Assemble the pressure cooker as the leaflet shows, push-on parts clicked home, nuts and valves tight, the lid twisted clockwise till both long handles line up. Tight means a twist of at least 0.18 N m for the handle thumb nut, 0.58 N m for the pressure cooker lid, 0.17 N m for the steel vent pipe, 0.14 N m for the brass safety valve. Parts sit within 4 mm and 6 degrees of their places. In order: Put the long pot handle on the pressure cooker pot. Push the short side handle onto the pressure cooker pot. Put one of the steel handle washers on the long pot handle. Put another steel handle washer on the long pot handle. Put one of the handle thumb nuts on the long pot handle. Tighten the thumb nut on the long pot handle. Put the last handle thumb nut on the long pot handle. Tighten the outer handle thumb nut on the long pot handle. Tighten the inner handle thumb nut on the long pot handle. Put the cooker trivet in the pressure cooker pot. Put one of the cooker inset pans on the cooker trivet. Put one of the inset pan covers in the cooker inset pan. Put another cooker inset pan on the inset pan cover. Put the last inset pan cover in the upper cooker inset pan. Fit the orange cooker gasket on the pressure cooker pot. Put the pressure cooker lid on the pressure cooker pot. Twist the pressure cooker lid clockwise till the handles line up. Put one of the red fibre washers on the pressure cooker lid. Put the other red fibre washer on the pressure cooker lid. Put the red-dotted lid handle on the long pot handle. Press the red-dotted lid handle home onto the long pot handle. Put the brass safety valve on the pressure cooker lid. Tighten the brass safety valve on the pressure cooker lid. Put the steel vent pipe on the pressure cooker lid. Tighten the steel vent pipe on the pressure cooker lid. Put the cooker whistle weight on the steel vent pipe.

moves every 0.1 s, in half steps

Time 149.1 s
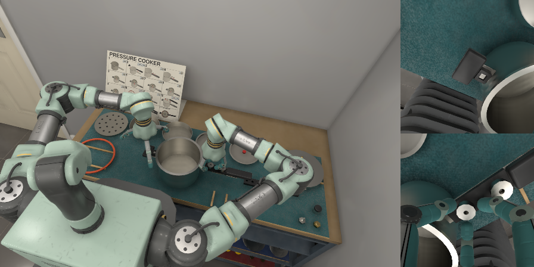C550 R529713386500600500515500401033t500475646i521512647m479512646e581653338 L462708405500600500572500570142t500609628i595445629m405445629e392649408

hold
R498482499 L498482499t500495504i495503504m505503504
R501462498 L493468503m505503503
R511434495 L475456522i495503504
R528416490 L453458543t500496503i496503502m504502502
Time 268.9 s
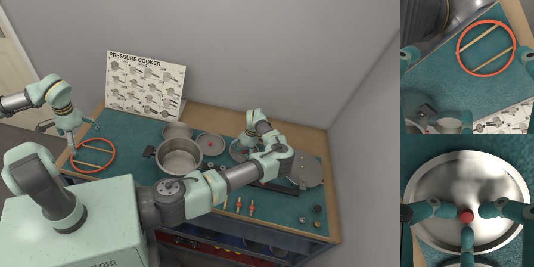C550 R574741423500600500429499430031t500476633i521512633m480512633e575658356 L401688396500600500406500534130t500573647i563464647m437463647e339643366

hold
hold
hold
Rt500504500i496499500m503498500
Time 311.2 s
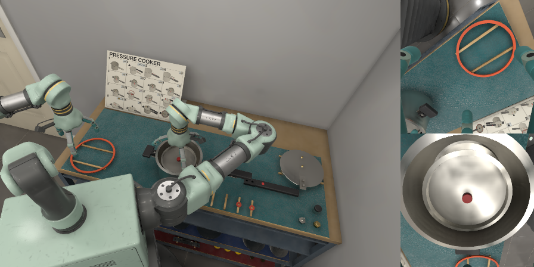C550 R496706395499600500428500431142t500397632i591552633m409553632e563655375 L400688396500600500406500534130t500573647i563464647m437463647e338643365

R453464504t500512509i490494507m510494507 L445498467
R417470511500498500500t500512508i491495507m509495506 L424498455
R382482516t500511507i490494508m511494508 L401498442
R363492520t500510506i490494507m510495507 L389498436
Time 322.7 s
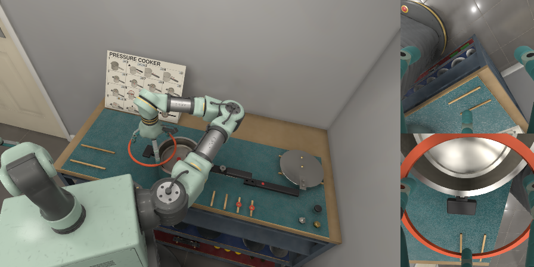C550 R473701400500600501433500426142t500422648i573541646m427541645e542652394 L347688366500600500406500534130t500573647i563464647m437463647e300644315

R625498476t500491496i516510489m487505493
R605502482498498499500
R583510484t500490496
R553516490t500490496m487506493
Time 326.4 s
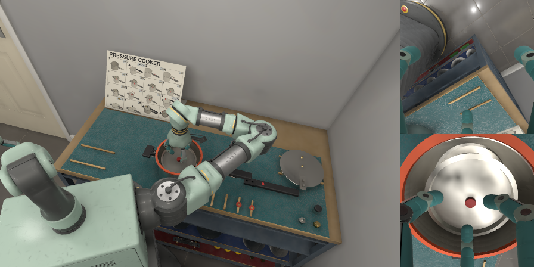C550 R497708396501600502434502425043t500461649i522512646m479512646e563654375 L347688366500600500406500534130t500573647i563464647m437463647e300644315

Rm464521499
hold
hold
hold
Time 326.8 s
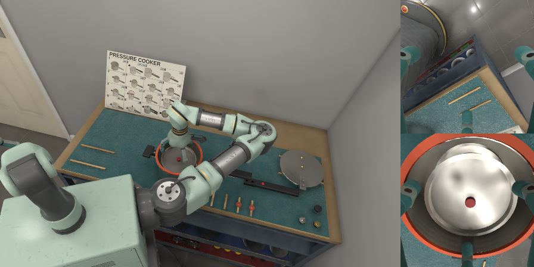C550 R497708396501600502434502425128t500427647i562535647m438536647e563654375 L347688366500600500406500534130t500573647i563464647m437463647e300644315

hold
Ri501501500
hold
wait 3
R501494498
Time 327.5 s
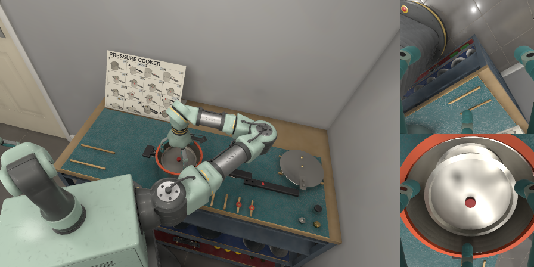C550 R497708396501600502434502425130t500427646i563537646m437536647e563654375 L347688366500600500406500534130t500573647i563464647m437463647e300644315

R501480498
R501464498
R501452498499500502500
R501454498496500502500
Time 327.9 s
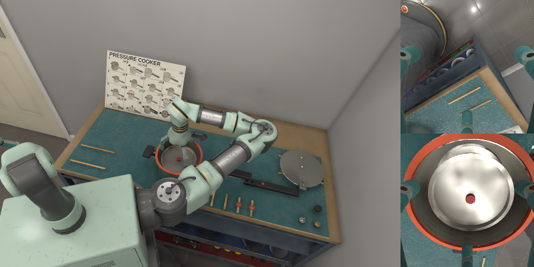C550 R497703396501600502434502425130t500427646i563537646m437536647e563652375 L347688366500600500406500534130t500573647i563464647m437463647e300644315

R499468497
hold
hold
R501498498
hold
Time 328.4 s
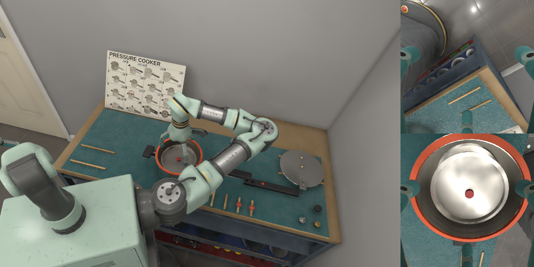C550 R497700396500600500434500425130t500427646i563537646m437536647e563651375 L347688366500600500406500534130t500573647i563464647m437463647e300644315

hold
Rt500499500i501501500m498501500
Rt500496500i504502500m496502500
Rt500493500i506503500m494504500
Rt500493500i506503500m494504500
Rt500495500
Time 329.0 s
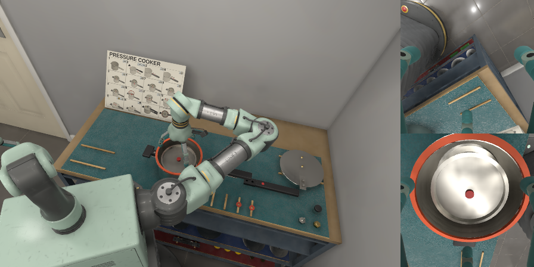C550 R497700396500600500434500425142t500419646i571541646m429541646e563651375 L347688366500600500406500534130t500573647i563464647m437463647e300644315

Rm498501500
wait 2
B500499499
B497492490
B491479473
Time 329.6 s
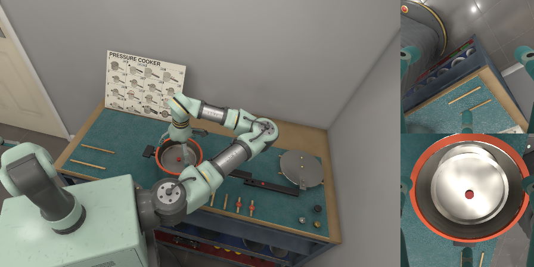C550 R498699396500600500434500425142t500418646i571541646m429541646e565651374 L348688367500600500406500535130t500573647i563464647m437463647e302644316

B484465454
B479455441
B477451436
B479454440
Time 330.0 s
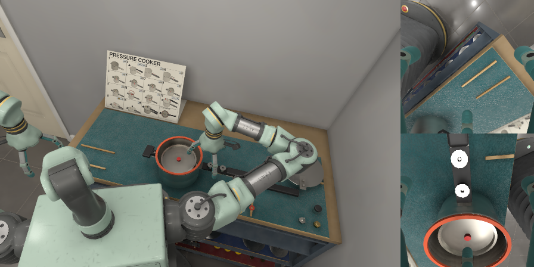C550 R531700383500600500423500436142t500418646i571541646m429541646e593651350 L379687376500600500413500549130t500573647i563464647m437463647e324644334

B483464452
B490478471
hold
hold
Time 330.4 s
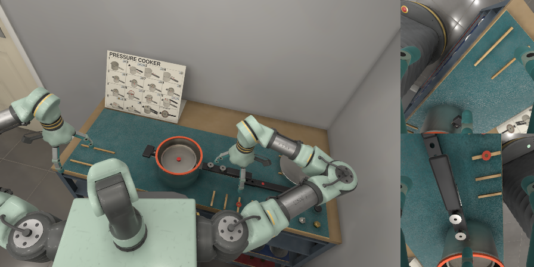C550 R551700372499600501418500443142t500418646i571541646m429541646e608651336 L398687380500600501417499556130t500573647i563464647m437463647e339644342

hold
hold
hold
hold
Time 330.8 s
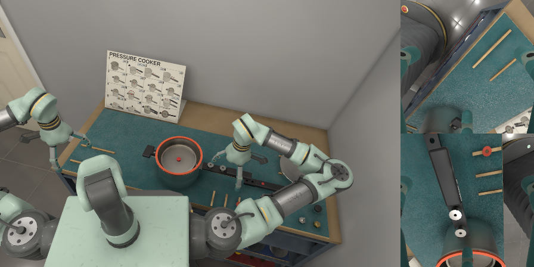C550 R549700373500600500418500443142t500418646i571541646m429541646e608651335 L396688380500600500417500556130t500573647i563464647m437463647e339644343

hold
hold
hold
hold
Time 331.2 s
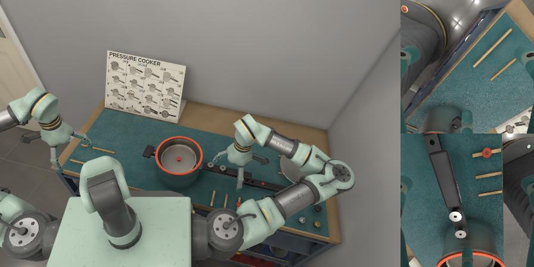C550 R549700373500600500418500443142t500418646i571541646m429541646e608651336 L397688380500600500417500556130t500573647i563464647m437463647e339644342

hold
hold
R506484499t500509500i492496500m507496500
R513472502500496500500t500513500i489494500m511494500
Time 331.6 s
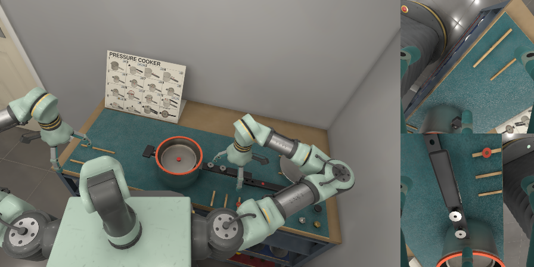C550 R550699373500600500418500443142t500420647i569540647m431540647e608651336 L397688380500600500417500556130t500573647i563464647m437463647e339644342

R538474512500488500500t500512500i489494500m510494500
R569488520500480500500t500508500i490494500m509494500
R601508530500472500500t500506500i490494500m510494500
R618520537501468498500t500505500i489494500m510494500
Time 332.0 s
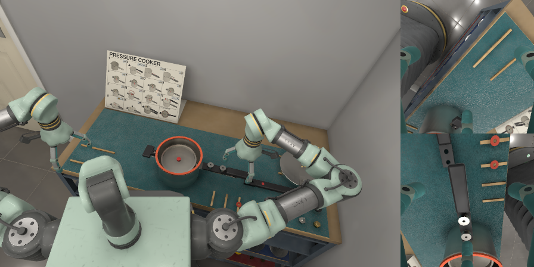C550 R560697376499600500424500435114t500434647i555532647m444532647e611649329 L397688380500600500417500556130t500573647i563464647m437463647e339644342

R627528538501466498500t500505500i490494500m510494500
R628528539501464498500t500507500i489494500m510494500
R628528539501464498500t500508500i490494500m510494500
R625528540501462498500t500509500i490494496m510494498
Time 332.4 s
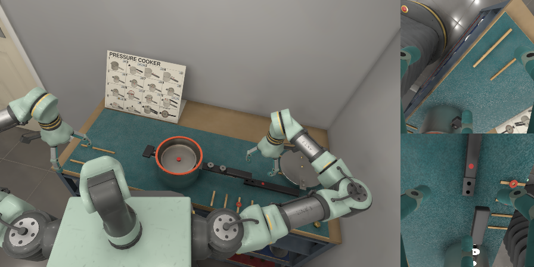C550 R583702383499600500440499420089t500442647i542524647m456525647e614651320 L397688380500600500417500556130t500573647i563464647m437463647e339644342

R625528540501464498500t500509500i490494492m510494494
R625528540501464498500t500509500i489494488m510494490
R625528540501464498500t500508500i489494490m511494488
R625528540501464498500t500512493i490494493m510495491
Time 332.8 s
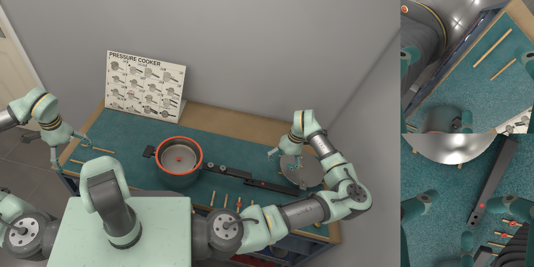C550 R606708390499600499459499409061t500453647i528517635m470517637e614652320 L397688380500600500417500556130t500573647i563464647m437463647e339644342

R624526541501462498500t500512489i491495497m510495495
R621526539501464498500t500512488i495497499m507496499
R609524536502466497500t500511492i497498500
R594520533502472497500t500509496
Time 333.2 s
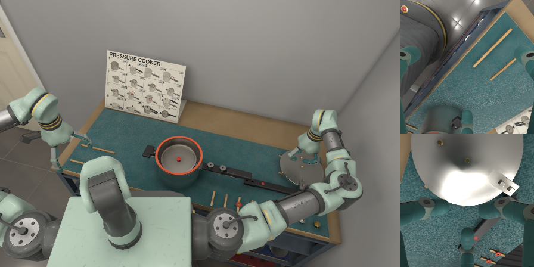C550 R628713397499600499480499402037t500468634i521512632m479512633e611653329 L397688380500600500417500556130t500573647i563464647m437463647e339644342

R568512525502480497500t500507498
R546506517501486498500t500505499
R522502507501492498500t500499500i492495495m508495495
Rt500502500i499500500m501500500
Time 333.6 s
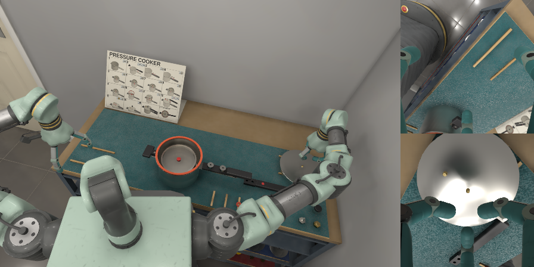C550 R638715400499600500490500401029t500475632i519511632m481511632e608654337 L397688380500600500417500556130t500573647i563464647m437463647e339644342

Ri501501500m499501500
Ri504502502m496502502
R498496499i502501501
hold
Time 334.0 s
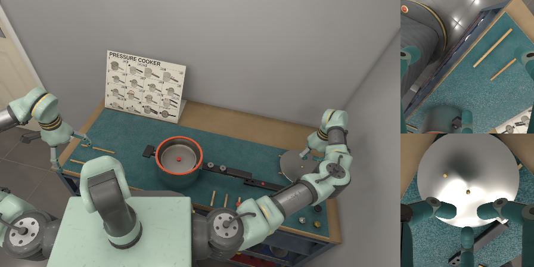C550 R639716400500600500490500400030t500477632i519511632m480511632e608654337 L397688380500600500417500556130t500573647i563464647m437463647e339644342

hold
R497510498t500503500i498499500m502499500
R498526496500498500500t500505498i495497497m505497497
R498552496500496500500t500503500i498499500m502499500
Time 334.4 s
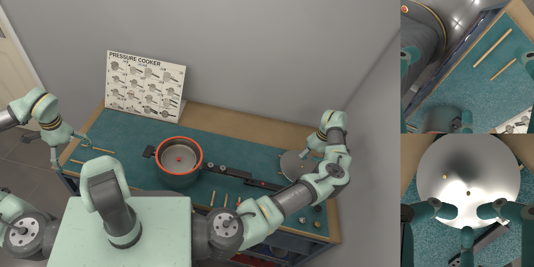C550 R639718400500600500491500400026t500479632i518510632m482510632e608655337 L397688380500600500417500556130t500573647i563464647m437463647e339644342

R498568496t500504498i494497497m506497497
R498576496500498500500t500498501i501501501m499501501
R499570497t500499501i501501501m499501501
R499552497
